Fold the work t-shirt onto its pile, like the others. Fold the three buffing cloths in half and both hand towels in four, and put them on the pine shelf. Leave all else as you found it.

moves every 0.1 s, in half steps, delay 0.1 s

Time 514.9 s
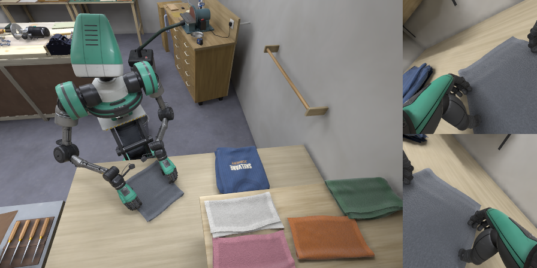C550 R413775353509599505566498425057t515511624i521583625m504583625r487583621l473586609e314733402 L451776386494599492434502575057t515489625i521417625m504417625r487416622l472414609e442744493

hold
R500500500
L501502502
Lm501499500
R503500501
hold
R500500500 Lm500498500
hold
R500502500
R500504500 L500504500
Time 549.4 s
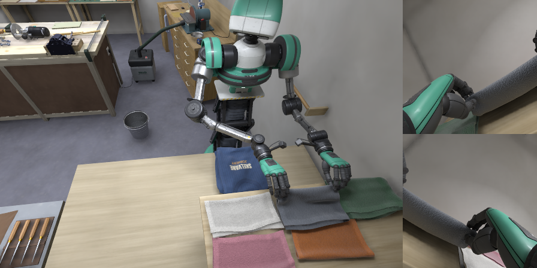C550 R579678322520562424509422438003t516544621i523563626m504561625r487555621l473557609e496668421 L630679328500562422491578562001t519456622i522438626m504441626r487448622l472446610e636692461

R498530516506500501500 L498530516504500499500
R498524511504500499500 L499524513504502499500
R498518508504500499500 L498516508
R501508504 L501510504503500501500
R499502503
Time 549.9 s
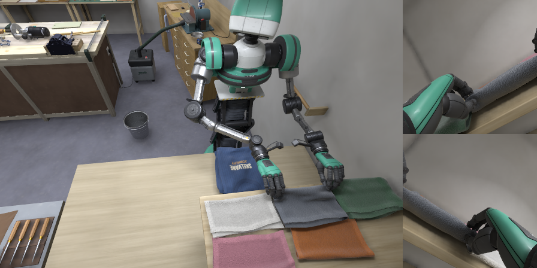C550 R579686325520566427509425435003t516544621i523563626m504561625r487555621l473557609e495671423 L629686332500565424492576565001t519456622i522438626m504441626r487448622l472446610e638694465

hold
hold
R501496502 L499496503
R501494502503500501500t501513495i498485495m500494498r500502500l499502500 L499494503503500501500t498485493i498516494m500508496r500498500l500498500
R501492502t500495501i498497498m500501499r500508500l499507500 L501492504t496503500i499504498m500499498r500492500l500495500
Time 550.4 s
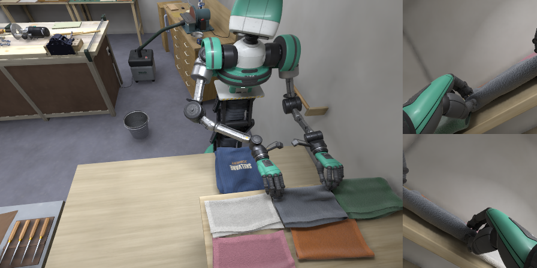C550 R579686326520566428509425434003t516544621i523563626m504561625r487555621l473557609e494671423 L629686332500566425491575566001t519456622i522438626m504441626r487448622l472446610e638694465

R501490504504500499500t499489503i498499499m500501500r500507500l500507500 L499490506504500499500t496509502i499503499m500500499l499493500
R498490508t499482503i499505499m500507500r500509500l499511500 L498492508504500499500t496515502i500496499m500494499r500493499l500492500
R498490508503500501500t500488502i499501500m500503500r500503500l500504500 L498490508503500501500t496510502i500498500m500498500r500496500
R498492508503500501500t500488500i500506500m500506500r500507500l500507500 L498492508503500501500t497513501i500493500m500493500r500492500l500492500
R498490508503500501500t500498500i500501500m500501500r500502500l501502500 L498492508504500499500t499503500i500498500m500499500r500496500l500496500
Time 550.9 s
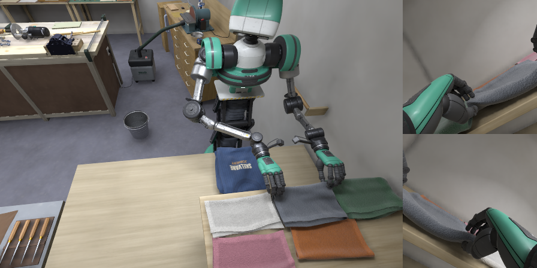C550 R579684327519569430509427432024t515526625i521566625m504566625r487565621l472568609e494670423 L629684334499568427491573568019t515471625i521437626m504436625r487438621l472436610e640694465

R498492508503500501500t500496500i500506500m500506500r500507500l500507500 L498492508503500501500t501505500i500493500m500494500r500492500l500492500
R498492508503500501500t501500500i500503500m500503500r500503500l500503500 L498490508503500501500t501499500i500498500m500499500r500498500l500497500
R498492508503500501500t500495500i500506500m500506500r500507500l500506500 L498492508503500501500t501505500i500494500m500494500r500493500l500493500
R501490509504500499500t500499500i500502500m500501500r500502500l500501500 L498492508503500501500t500500499i500499500m500499500r500499500l500499500
R499490510t500496500i500504500m500504500r500504500l500504500 L499492510503500501500t500506500i500494500m500494500r500494500l500494500
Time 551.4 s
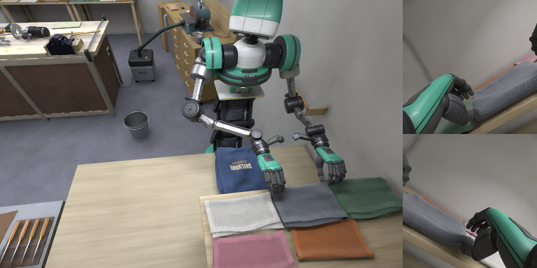C550 R579682330519570432510429430037t515521625i521573625m504573625r487573622l473575609e492670423 L628682336499571429491571570032t515477625i521430626m504430625r487429621l472427610e641694466

R499492510503500501500t500498500i500502500m500502500r500501500l500502500 L499492510503500501500t500501500i500499500m500499500r500499500l500499500
R499494510503500501500t500496500i500503500m500504500r500503500l500503500 L498492508503500501500t500506500i500495500m500494500r500494500l500494500
R498494508503500501500t500498500m500502500 L498492508503500501500t500502500i500499500m500498500r500499500l500499500
R499494506t500498500i500502500m500502500r500502500l500502500 L498494508503500501500t500504500i500496500m500496500r500496500l500496499
R499494506 L499496506
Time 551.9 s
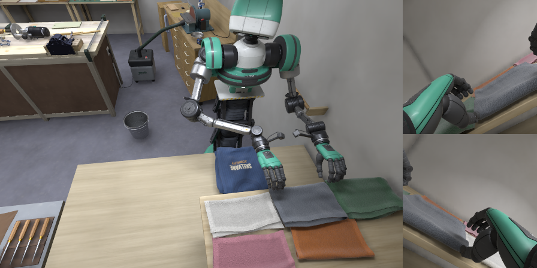C550 R578680332519572434510431428044t515517625i521576625m504577625r487577622l473579609e491669423 L628680339499572431490569572042t515482625i521425626m504425625r487424622l472422610e642694466

Rr500501500e498492497 Ll500498500
hold
hold
hold
hold
hold
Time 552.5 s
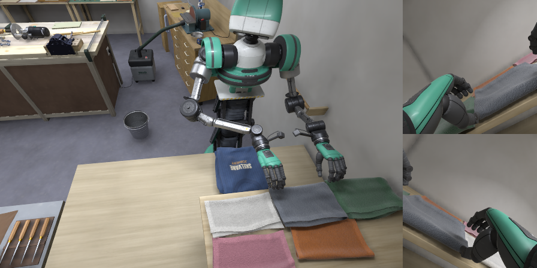C550 R578680333519572434510431428045t515517625i521577625m504577625r487578622l473580609e490668422 L628680339499573431490568572046t515483625i521423626m504423625r487422621l472420609e642693467

R499492506506500501500t500499500i500501500m500501500r500501500l500501500 L500492507504500499500t500501500i500499500m500499500l500499500
R499484513510500501500t500497500i500502500m500502500r500502500l500502500 L498484516507500500500t500502500i500498500m500498500r500498500l500498500
R497474521513500501500 L498476523513500501500
R497470528516500502500i500502500m500502500r500502500l500502500 L497470528516500502500t500502500i500498500m500498500r500498500l500498500
R496468531518500502500t500498500i500502500m500502500r500502500l500502500 L496468531518500502500t500502500i500498500m500498500r500498500
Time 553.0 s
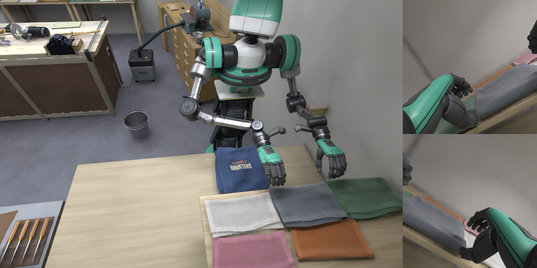C550 R578676336518577439510437423050t515514625i521579625m504579625r487579622l473581609e489666421 L628676343499577437490563577049t515485625i521421626m504421625r487420621l472418609e644692466

R497468528518500502500i500502500m500502500r500502500l500502500 L495470529518500502500t500502500l500498500
R498474523516500502500 L496474524514500500500r500498500
R499482517511500502500 L498482516510500501500i500499500
R499490510506500501500 L498490508
hold
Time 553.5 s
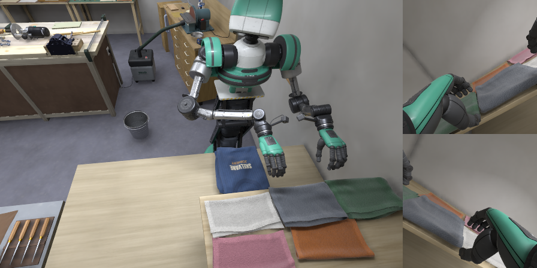C550 R577670343517585450511448415053t515513625i521581625m504581625r487581622l473584609e488662420 L627670349497585447489553584053t515487625i521419626m504419625r487418621l472416609e646690463

hold
hold
R497496502t500498500i500502500m500501500r500502500l500501500 L499496503t500502500i500499500m500498500r500499500l500499500
R493494504t500497500m500502500l500502500 L497492507502500499500t500503500i500498500m500497500r500498500l500498500
R489490509501500502500t500496500i500504500m500504500r500504500l500502500 L492488510t501504500i500496500m500496500r500497500l500497500
R484486513t500498500i500502500m500502500r500502500l500502500 L490486511t501502500i500498500m500498500
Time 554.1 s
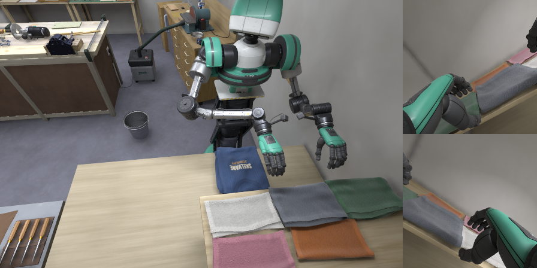C550 R576669344517585450511448415057t515511625i521582625m504583625r487583622l473585609e487662420 L626669351498585447489552585057t514489625i521418626m504417625r487417621l472414609e646689463

R483484514501502502500t500496500i500504500m500504500r500504500 L490484514502500499500t500504500i500496500m500496500r500496500l501499500
R484484513l500503500 L490484514t500503500m500497500l500498500
R484484513t500495500i500505500m500505500r500505500l500503500 L490484514503500501500t500506500i500495500m500495500r500495500l500495499
R484484513501500502500t500497500i500503500m500503500r500503500l500501500e484488501 L490484514t500503500i500497500m500498500r500498500l500497499
R484484513t500495500i500505500m500505500r500505500l500505498e484488501 L490484514502498499500t500505500i500495500m500495500r500495500l500496498
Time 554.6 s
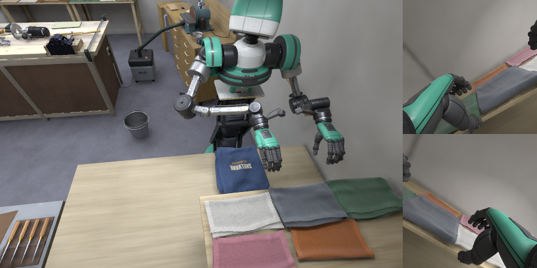C550 R571665347515586451511449415068t514506625i521588625m504588625r487589622l473590609e484660421 L624664354498586449489551585068t515495625i521412626m504412625r487411621l473409609e646689462

R484484513501500502500i500503500m500503500r500503500l500504499e487490502 L492486513r500497500
R483486511501502502500t501494500i500505500m500505500r500505500l499506498 L492484513502500499500t500505500i500495500m500494500r500494500l499494498
R484484513t501497500i500503500m500503500 L490484514m500497500r500497500
R484484513501500502500t500495500i500505500m500505500r500505500l500505498 L490484514502500499500t500505500i499495500m501495500r500495500l499493497
R484486513 L491484515
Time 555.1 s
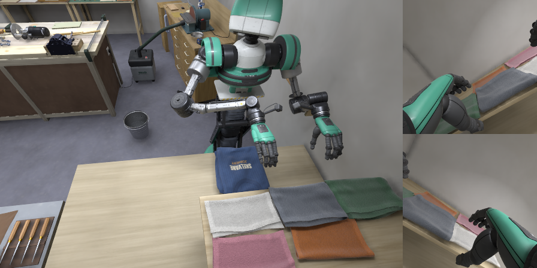C550 R567660350514586451511450414080t515499625i521594625m504594625r487595622l472595607e480658421 L621660358499586450489550586080t515501625i522405626m504405625r487405622l472405607e645688460

R484486513503500501500t500495500i500505500m500505500r500505500l500504498 L490486514502500499500t500505500i500496500m500495500r500495500l500495498
R484484513503502501500 L490486514502500499500i500497500
R484484513501502502500t500496499i500504500m500505500r500505500l500504498 L492484513503498498500t500504500i500496500m500495500r501495500l499495498
R484484513t500497499i500503500 L492484513t500503500i500497500
R483484511501500502500t500496499i500504499m500505500r501504500l499504498 L490484514t500504499i500496499m500496500r500495500l500497498
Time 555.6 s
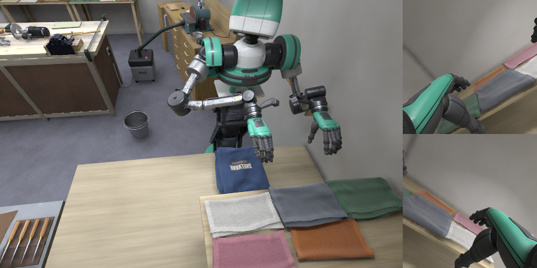C550 R563657354512587453511451413094t515493624i521602625m504601625r487602622l473600604e476656422 L619656361501587451489548587095t515508624i521398625m504398626r487398622l472399604e645687458

R484484513i500501500m500502500 L490486514502500499500m500497500r500497500
R488488510501500502500t500497499i500503499m500503500r500503500l500502499 L492488510t500503499i500497499m500497500r500497500l500496498
R491492508m500502500 L496492508
R495496503l500501499 L498494504
R498498501
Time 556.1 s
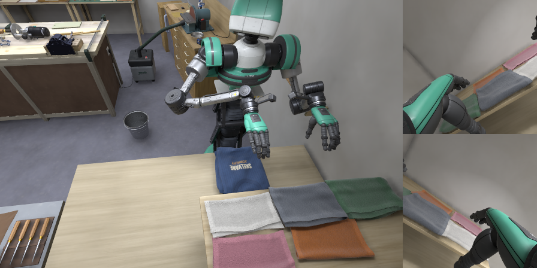C550 R559653356511587453512452413096t515488623i521606624m504606626r487607622l472604602e473655423 L616653364501588452489548587096t515512623i521394624m504394626r488393622l472396603e644686456

hold
hold
hold
hold
hold
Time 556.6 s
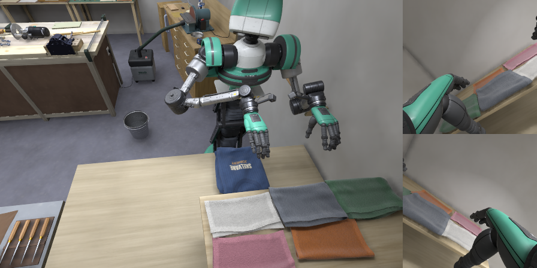C550 R559653356511588453512452413096t515488623i521606624m504606626r487607622l473601604e473655423 L616653364501588452489548587096t515512623i521394624m504394626r488393622l472396602e644686456

hold
hold
hold
hold
hold
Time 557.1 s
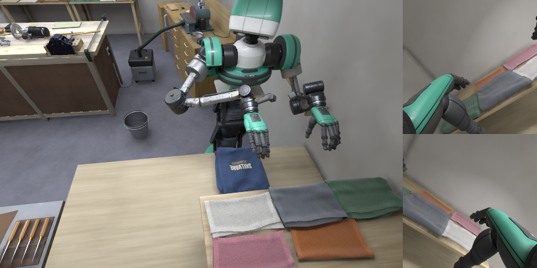C550 R559653356511588453512452413096t515488623i521606624m504606626r487607622l473601604e473655423 L616653364501588452489548587096t515512623i521394624m504394626r488393622l472396602e644686456

done
